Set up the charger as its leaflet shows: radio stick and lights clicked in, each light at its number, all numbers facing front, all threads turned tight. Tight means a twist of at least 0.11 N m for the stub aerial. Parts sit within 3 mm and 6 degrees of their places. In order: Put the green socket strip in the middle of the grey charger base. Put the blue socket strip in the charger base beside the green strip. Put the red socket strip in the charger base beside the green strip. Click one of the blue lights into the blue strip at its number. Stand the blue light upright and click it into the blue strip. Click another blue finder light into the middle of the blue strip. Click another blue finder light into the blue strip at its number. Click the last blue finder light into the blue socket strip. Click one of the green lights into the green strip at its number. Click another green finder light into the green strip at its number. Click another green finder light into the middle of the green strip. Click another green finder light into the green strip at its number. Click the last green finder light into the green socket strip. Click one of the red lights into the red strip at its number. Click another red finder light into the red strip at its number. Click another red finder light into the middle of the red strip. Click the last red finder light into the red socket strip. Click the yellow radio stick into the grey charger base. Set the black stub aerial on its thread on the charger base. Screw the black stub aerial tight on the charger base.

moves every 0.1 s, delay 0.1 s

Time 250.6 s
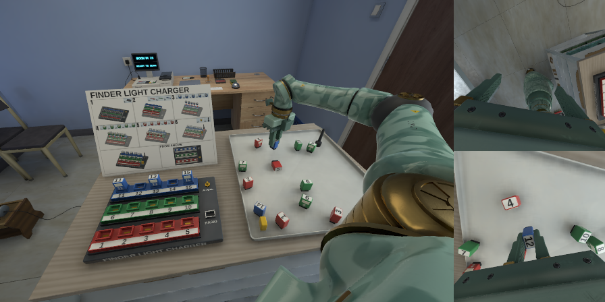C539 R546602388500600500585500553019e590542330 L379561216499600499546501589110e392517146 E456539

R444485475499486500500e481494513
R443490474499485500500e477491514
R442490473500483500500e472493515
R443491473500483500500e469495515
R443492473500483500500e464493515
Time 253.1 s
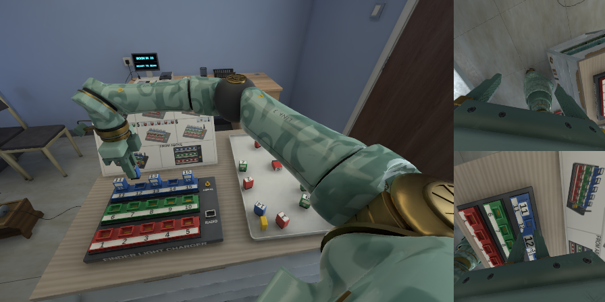C539 R432594338500600500486500599019e504534334 L379561216499600499546501589110e392517146 E456539

R501520501
R500515500
R500511499
R501511500
R501512500
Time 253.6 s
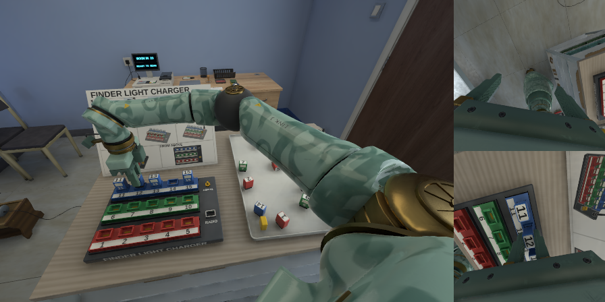C539 R432602338500600500486500599019e504540335 L379561216499600499546501589110e392517146 E456539

hold
hold
R502506501
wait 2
R501502500
R501498500
R501497500
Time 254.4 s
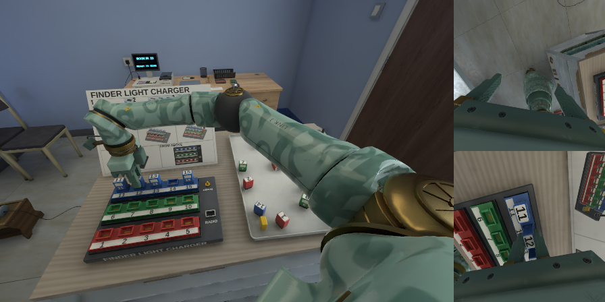C539 R432603338500600500486500599019e504540335 L379561216499600499546501589110e392517146 E456539

hold
hold
hold
hold
R501500500
R501502500500500500518
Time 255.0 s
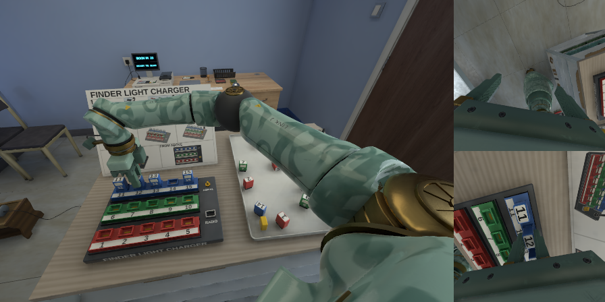C539 R432603338500600500486500599019e504540335 L379561216499600499546501589110e392517146 E456539

hold
hold
hold
hold
hold
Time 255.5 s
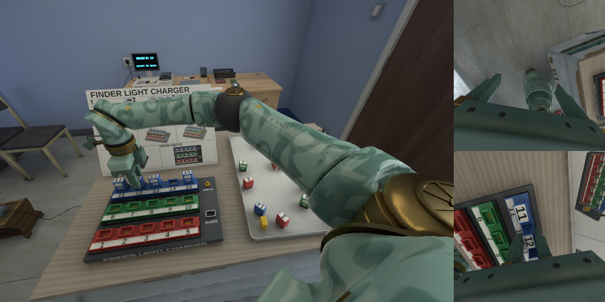C539 R432603338500600500486500599036e504540335 L379561216499600499546501589110e392517146 E456539

R501497500
R501481500
R502465499
R512459496501505500500
R524464493500511500497
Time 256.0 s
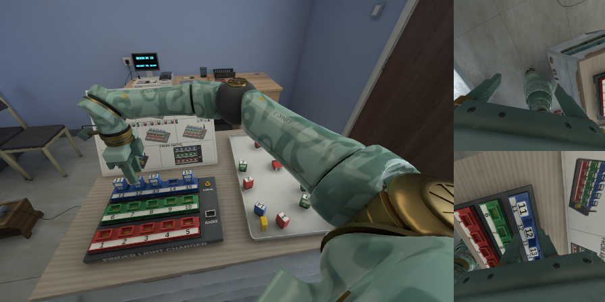C539 R433594338500600500487500599037e505536335 L379561216499600499546501589110e392517146 E456539

R539484491500515500500
R550504489499517499500
R554515487499518499500
R556516486499519499496
R556516486499519499500
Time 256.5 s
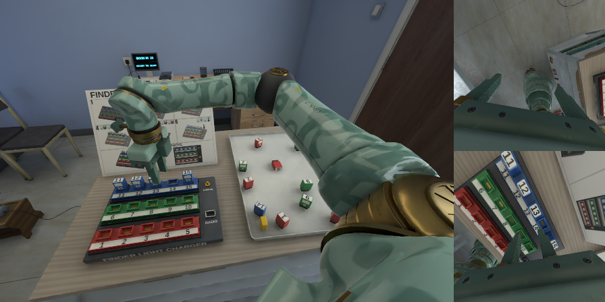C539 R456591332499600501517499599030e526533343 L379561216500600499546501589110e392517145 E456539

R555516486499518499500
R555516486499517499500
R552515487499516499500
R543512489499512499500
R532509492500507499500
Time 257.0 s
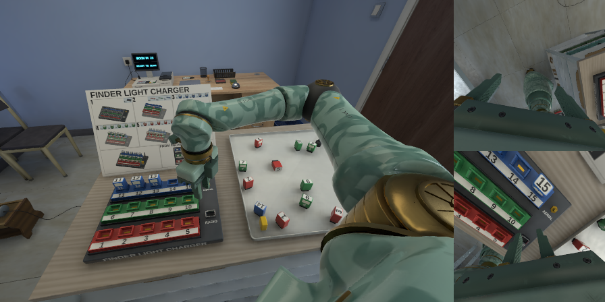C539 R484599325499600500547500588030e553540345 L379561216500600499546501589110e392517146 E456539

R517505495500503499500
R505502498
hold
hold
B500500499
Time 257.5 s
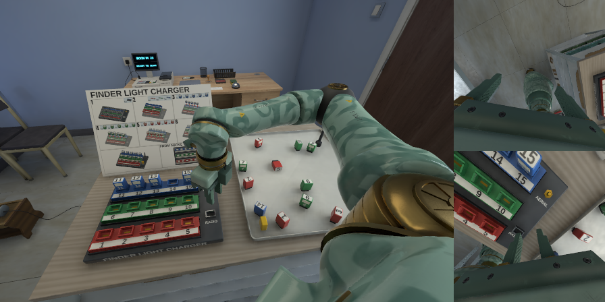C539 R491601323500600501551500586030e560541344 L379561216499600499546501589110e392517146 E456539

B495498489
B487494472
B481491456
B478490449
B479490453
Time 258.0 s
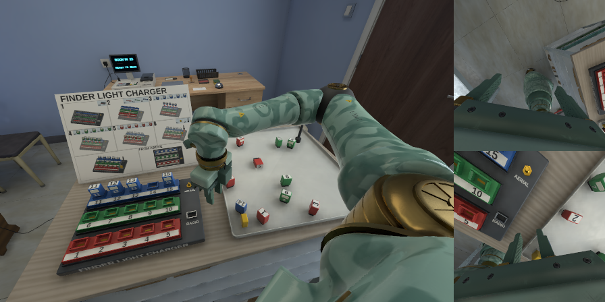C539 R491600323500600500551499586030e556541345 L379561216499600499546501589110e392517144 E456539

B485493465
B493497483
hold
hold
hold
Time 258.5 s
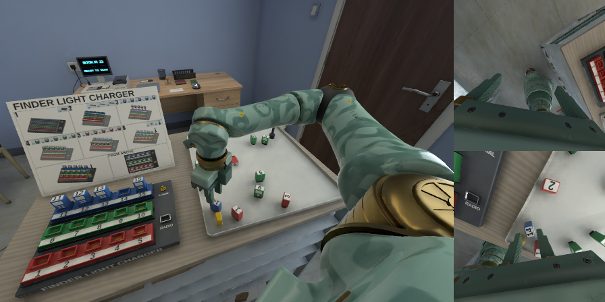C539 R491601323500600500551500586030e561541344 L379561216499600499546501589110e392517146 E456539

hold
E508500
E531500
E560500
E580500
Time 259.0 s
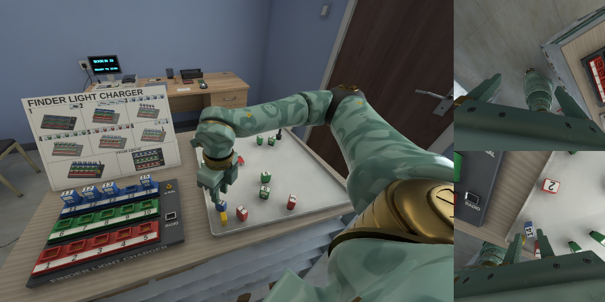C539 R497601324500600500556500583030e568541339 L379561224499600499552501586110e387517153 E460539

E578500
E555500
hold
hold
hold
